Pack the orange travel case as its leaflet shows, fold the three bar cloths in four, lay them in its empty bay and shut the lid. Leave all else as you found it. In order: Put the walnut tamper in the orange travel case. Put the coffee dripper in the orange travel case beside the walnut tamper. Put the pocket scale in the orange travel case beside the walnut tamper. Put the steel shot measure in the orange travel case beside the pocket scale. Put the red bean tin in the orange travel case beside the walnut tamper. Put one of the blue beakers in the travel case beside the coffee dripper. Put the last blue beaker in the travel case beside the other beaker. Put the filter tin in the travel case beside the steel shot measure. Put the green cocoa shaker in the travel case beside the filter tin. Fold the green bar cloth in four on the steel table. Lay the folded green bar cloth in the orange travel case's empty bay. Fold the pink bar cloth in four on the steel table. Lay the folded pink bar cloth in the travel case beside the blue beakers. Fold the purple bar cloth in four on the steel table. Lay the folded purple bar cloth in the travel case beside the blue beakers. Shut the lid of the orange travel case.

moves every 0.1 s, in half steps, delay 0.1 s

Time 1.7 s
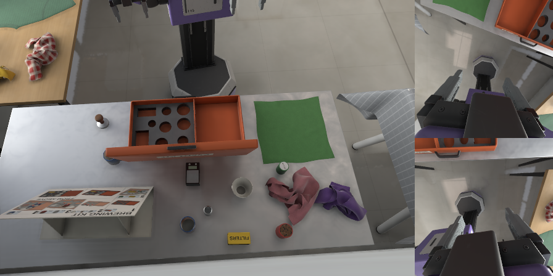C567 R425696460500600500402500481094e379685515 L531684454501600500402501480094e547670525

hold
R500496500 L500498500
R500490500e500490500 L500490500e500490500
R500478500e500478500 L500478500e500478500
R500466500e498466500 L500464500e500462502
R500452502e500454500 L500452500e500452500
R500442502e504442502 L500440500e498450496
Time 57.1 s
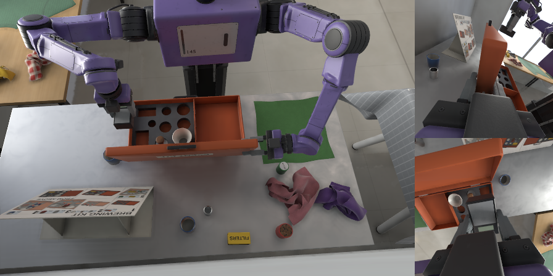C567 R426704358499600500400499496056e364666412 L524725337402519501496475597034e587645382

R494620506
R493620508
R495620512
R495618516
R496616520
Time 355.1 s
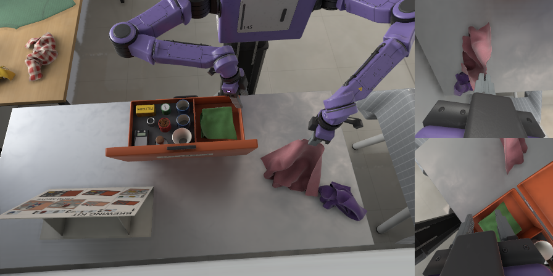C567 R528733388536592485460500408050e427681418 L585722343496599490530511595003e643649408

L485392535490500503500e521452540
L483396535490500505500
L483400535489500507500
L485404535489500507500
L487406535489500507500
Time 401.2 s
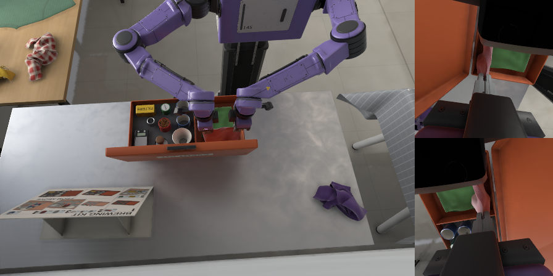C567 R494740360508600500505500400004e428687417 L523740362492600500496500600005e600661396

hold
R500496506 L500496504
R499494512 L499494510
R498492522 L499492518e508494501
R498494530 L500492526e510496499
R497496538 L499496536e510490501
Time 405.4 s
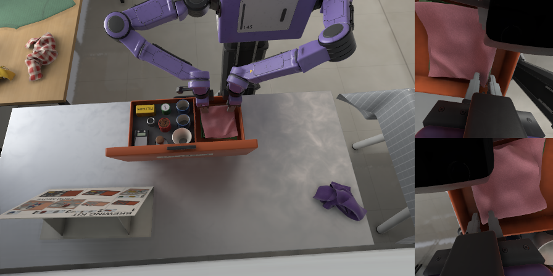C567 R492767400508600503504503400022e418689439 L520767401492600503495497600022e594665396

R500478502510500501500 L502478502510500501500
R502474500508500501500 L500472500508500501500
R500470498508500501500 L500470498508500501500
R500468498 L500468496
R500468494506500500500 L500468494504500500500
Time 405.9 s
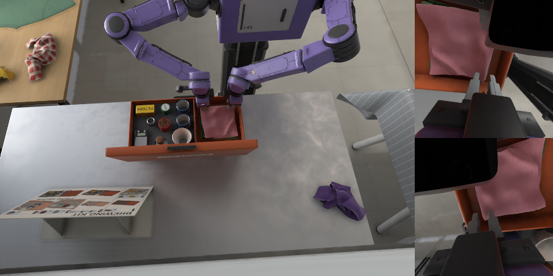C567 R492762401507599509504509400022e418688438 L520762402492599509495491599022e597664396

R500468494 L501468492504502500500
R501468492504500500500 L501468492
R501468492 L501468492
R501472492 L501470492502500500500
R501476492502500500500 L502476494e510496499
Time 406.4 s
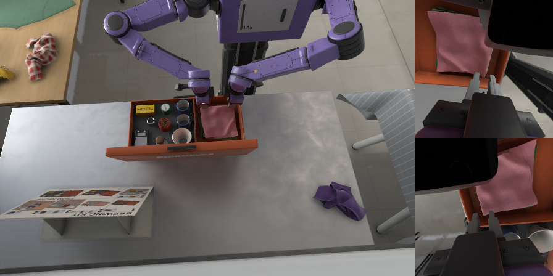C567 R492756399507599511504511401022e418686437 L520756400491599511496489599022e599661396

R500480494 L500480494
R500484494 L500486496
hold
hold
hold
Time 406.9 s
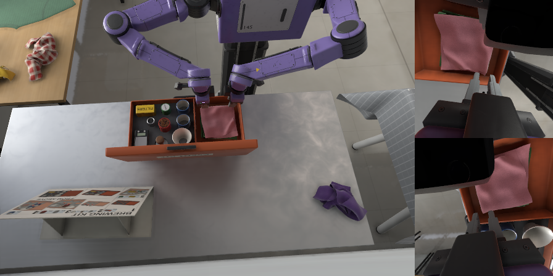C567 R492753398507599512504512401022e418686436 L520753399491599511496488599022e600661396

hold
R504496498500500500503 L510494497500498500503
R506494494500502500505 L521488492498494500507
R511488491498502498500 L537478485494492500500
R515484489498504498500 L552472480490488499500
R519478485496504498500 L566464473488484497500
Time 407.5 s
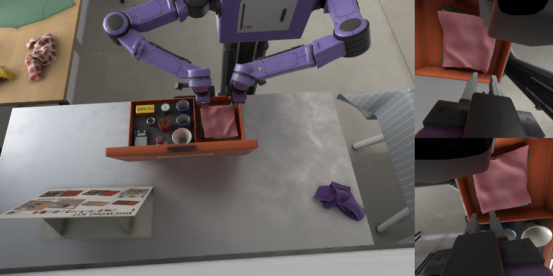C567 R493752397508599512503511401027e419686435 L524751398491599509493490599029e604657397

R523474482496506500504 L579460466486480497504e569450515
R526474480496506498500 L586460456488476499500
R526474480496506498500 L588466451490474499500
R527478482496508496500 L588474445494472500500
R529480484494510496503 L589478443496470500500
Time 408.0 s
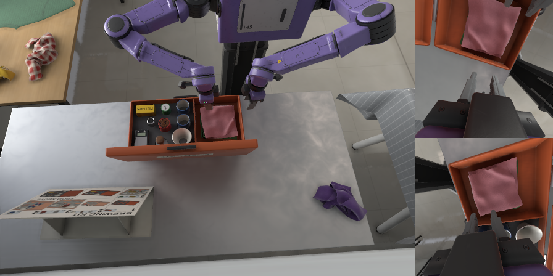C567 R498747394510599509500509400031e420686431 L540743390491600500478499597033e619647401

R529482486494510494500 L587482440498468500500e575486522
R531484488494510494500 L587484438498468500504e573494522
R531484490497512492500 L587488436498468500500
R531486490497512492504e507508488 L589488437498468500500
R531486490497512492500e507510488 L589488435498466502500
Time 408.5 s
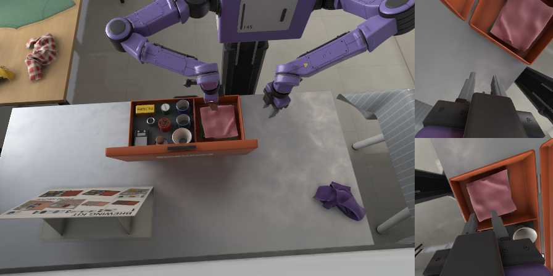C567 R504743391515599505492506400039e422686428 L558740378491600496457500590037e634646406

R531486490495512492500 L587486436500466502503
R531486490495512492500 L587486436500466502500
R531486490495512492503 L587486436500468500500
R531486490497512492500 L587490434498466500500e543508521
R531486490495512492500 L583492434498466500500
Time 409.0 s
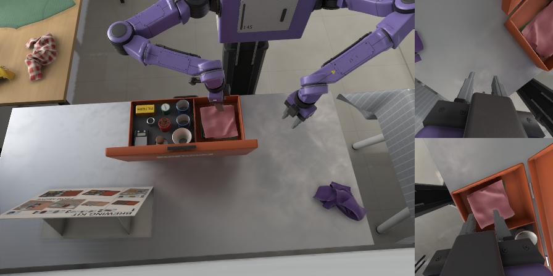C567 R510740389521598500484503401041e423687425 L576737365491599493437500577040e645646411

R531486490495512492500 L581496432498464502500
R531486490495512490503 L578500430498462502500
R531488492497512490500 L574504427496460502500
R531488492497512492500 L572508427496460502500
R531486490497512492500 L570510427496460500500e504516494
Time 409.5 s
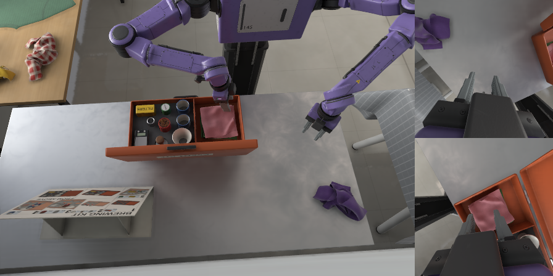C567 R516738387527596495476502403044e425688423 L592737351492599489418500558040e649648413

R531486490495512492504 L568512425496458502500e503520490
R531486490495512492500 L568514425494458502500e499520488
R531486490495512492500 L568514425494458502500e493520485
R531486490497512492500 L568514425494458502500e489518485
R529486490497512492500 L566512427494458502500e487522481
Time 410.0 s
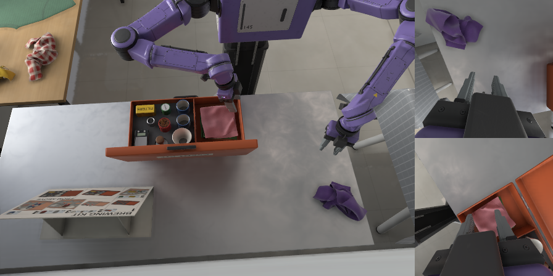C567 R523735385531594490468500405048e427688419 L607739336495599485405500532040e649652410

R527488492497510492500 L559510432496462502500e485520483
R523490492497510492500 L553510442496466500500e487524483
R518492495496508494500 L542506455496474500500e487518485
R512492497 L531506468496480500500
R508494499 L517502481
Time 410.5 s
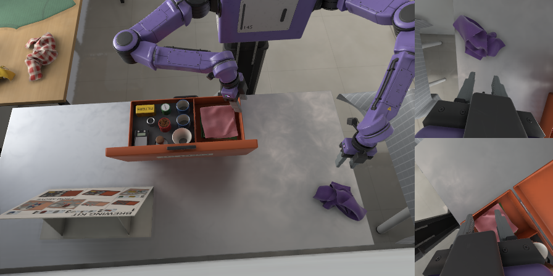C567 R528733384535592485461500408048e429689417 L618741324499598481400500508040e646656407

hold
hold
L502500500500500500500
L500498500
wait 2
L500500500 B504500500
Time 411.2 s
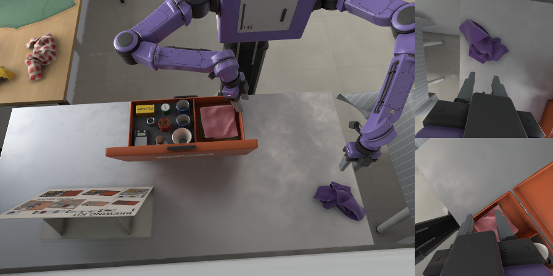C567 R528732384536592485460500408048e429688417 L620742322499598480400500504040e646657407

B516500500
R500502498 B530500500
B536500500
B530500501
B516500501
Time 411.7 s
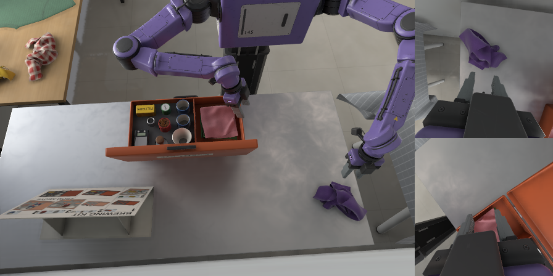C567 R529732372536592485460500408048e430689404 L620742310499598480400500504040e646657394

hold
hold
hold
hold
hold
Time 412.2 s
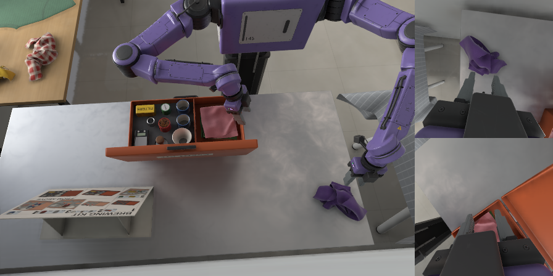C567 R529731372536592484461499408048e430689403 L621740310499598479400500504040e647657393

hold
hold
hold
hold
hold
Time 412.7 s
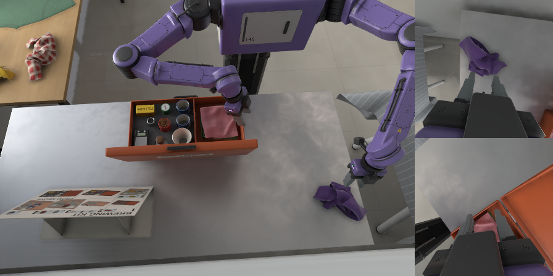C567 R529732370536592485461500408048e430689403 L621741309499598480400500504040e647657393

hold
hold
L494506498502498500497
L486510499
L476518496504496500495
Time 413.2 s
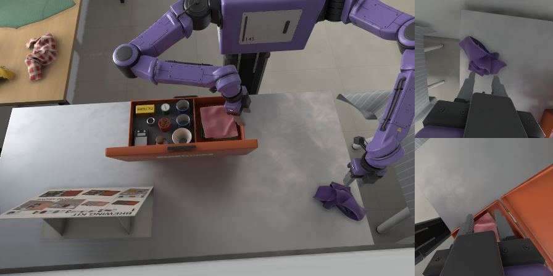C567 R529732370536592485461500408048e430689403 L620742308499598481400500504037e646657392

L469528492506494500493
L459538487508492501500
L451546486510490501500
L449552486510490501500
L453554488508490499500
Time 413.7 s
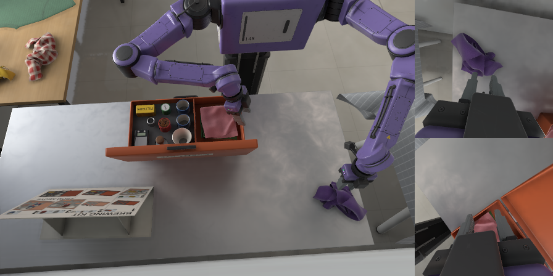C567 R529732370536592485461500408048e430689403 L613749306500599486400500499030e637663387

L459560489506492500500
L467562489506494500500
L475560492
L482554495
L488544497
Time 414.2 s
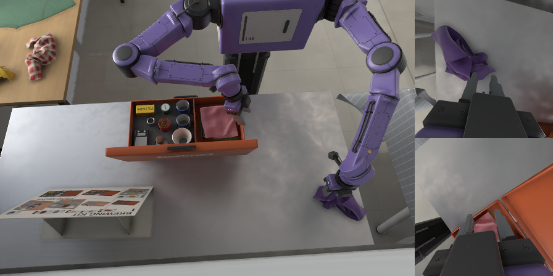C567 R529732370536592485461500408048e430689403 L605761304500600491400500494030e627673382

L492532497
L496520500
hold
L500504500
hold
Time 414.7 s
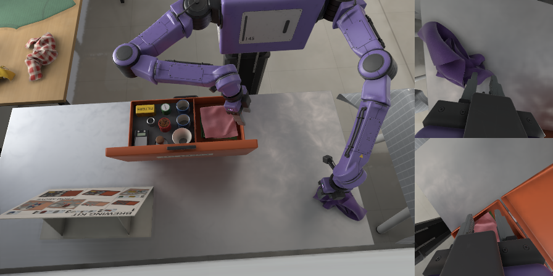C567 R529732370536592485461500408048e430689403 L604766303500600490400500494030e626676382

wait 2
L500502500
L500506500
L500510500
L500514500
L502514500
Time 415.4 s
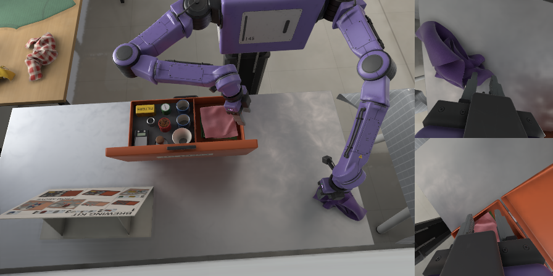C567 R529732370536592485461500408048e430689403 L604768303500600490400500494030e625677381

L502516500
L502516500
L500516500
L500514500
L500514500
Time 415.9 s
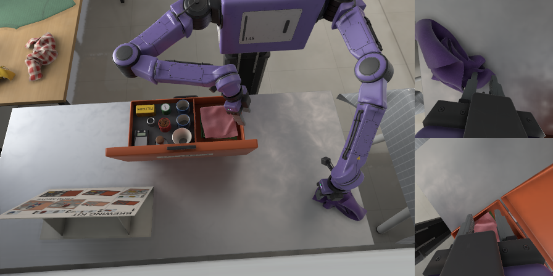C567 R529732370536592485461500408048e430689403 L604771303500600490400500494030e624680381

L502514500e502514502
L502516500e500518500
L502516500
L500514500
L500514500
